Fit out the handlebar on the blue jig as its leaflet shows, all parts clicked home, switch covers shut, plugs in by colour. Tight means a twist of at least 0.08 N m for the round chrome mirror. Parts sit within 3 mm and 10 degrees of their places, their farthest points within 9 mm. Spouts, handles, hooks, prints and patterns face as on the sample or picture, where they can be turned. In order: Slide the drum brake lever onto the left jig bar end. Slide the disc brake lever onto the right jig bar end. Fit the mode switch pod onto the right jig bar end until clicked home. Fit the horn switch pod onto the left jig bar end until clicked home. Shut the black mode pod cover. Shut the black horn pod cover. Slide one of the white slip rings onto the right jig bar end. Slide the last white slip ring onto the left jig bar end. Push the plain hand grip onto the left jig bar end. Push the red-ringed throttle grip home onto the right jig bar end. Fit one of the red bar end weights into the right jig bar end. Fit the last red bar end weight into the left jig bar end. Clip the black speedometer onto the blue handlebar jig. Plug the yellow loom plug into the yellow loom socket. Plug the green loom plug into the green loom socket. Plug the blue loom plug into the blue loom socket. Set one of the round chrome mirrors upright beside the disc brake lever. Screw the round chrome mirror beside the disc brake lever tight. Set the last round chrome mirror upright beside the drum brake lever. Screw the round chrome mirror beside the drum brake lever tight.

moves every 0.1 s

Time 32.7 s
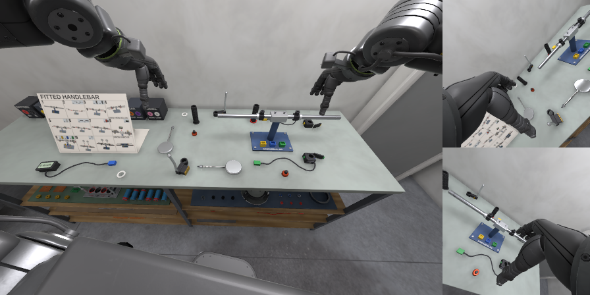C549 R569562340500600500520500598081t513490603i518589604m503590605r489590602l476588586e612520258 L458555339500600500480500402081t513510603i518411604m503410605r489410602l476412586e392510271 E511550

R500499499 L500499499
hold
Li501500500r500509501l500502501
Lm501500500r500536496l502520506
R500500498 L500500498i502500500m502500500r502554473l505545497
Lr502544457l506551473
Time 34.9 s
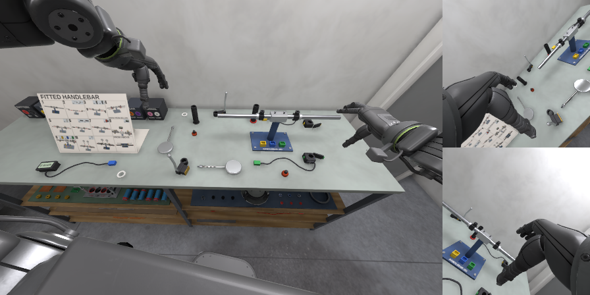C549 R589575327498583556499444583081t513490603i518589604m503590605r489590602l476588586e628555217 L458555339500600500480500402081t513511603i520411604m505410605r491467556l482468550e392510271 E511550

R513510488512496499500
R506506493
R502502497
hold
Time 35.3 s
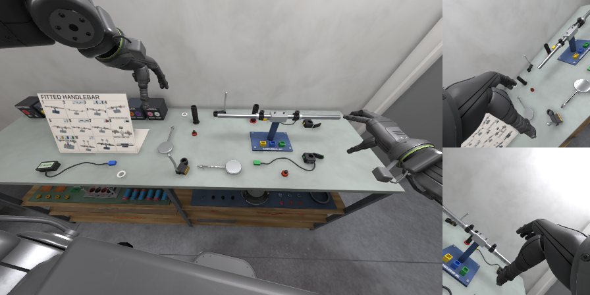C549 R593578324496577564496436576081t513490603i518589604m503590605r489590602l476588586e627560210 L458555339500600500480500402081t513511603i520411604m505410605r491467556l482468550e392510271 E511550

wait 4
R499499498
hold
hold
R499499498
hold
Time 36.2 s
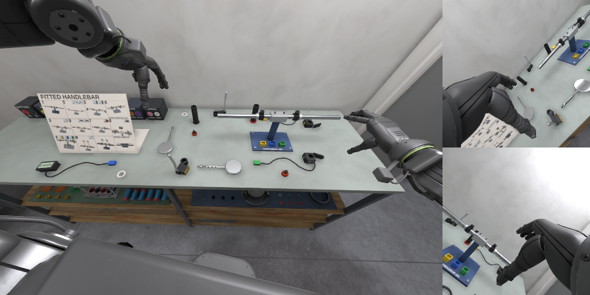C549 R592578324496577564496436577081t513490603i518589604m503590605r489590602l476588586e627560210 L458555339500600500480500402081t513511603i520411604m505410605r491467556l482468550e392510271 E511550

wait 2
B500500499
B500502494
B501505484
B502508473
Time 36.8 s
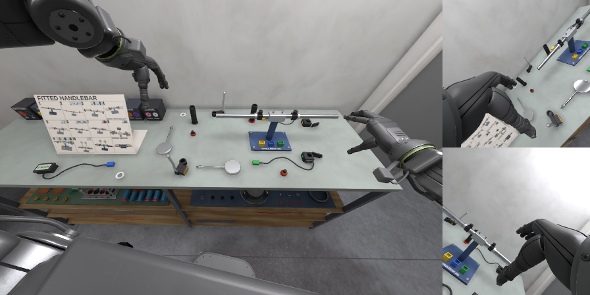C549 R592578324496577564496436577081t513490603i518589604m503590605r489590602l476588586e627560210 L458555339500600500480500402081t513511603i520411604m505410605r491467556l482468550e392510271 E511550

B502510463
B502513454
B503515445
B504518437
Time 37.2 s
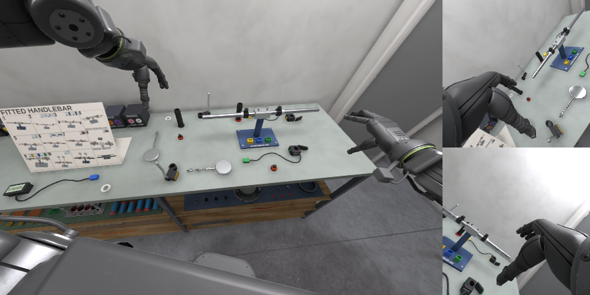C549 R592578324496577564496436577081t513490603i518589604m503590605r489590602l476588586e627560210 L458555339500600500480500402081t513511603i520411604m505410605r491467556l482468550e392510271 E511550

B504519431
R499499500 B505521426
B505522422
B505522419
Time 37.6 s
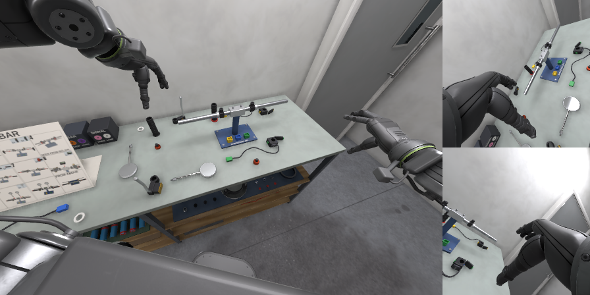C549 R593578324496577564496436577081t513490603i518589604m503590605r489590602l476588586e627560210 L458555339500600500480500402081t513511603i520411604m505410605r491467556l482468550e392510271 E511550

B505522419
B506522420
B505522422
B505521425
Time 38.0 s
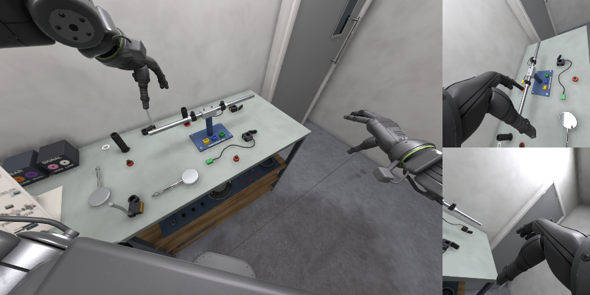C549 R593578324496577564496436577081t513490603i518589604m503590605r489590602l476588586e627560210 L458555339500600500480500402081t513511603i520411604m505410605r491467556l482468550e392510271 E511550

B504519430
B504518437
B503516445
B503513453
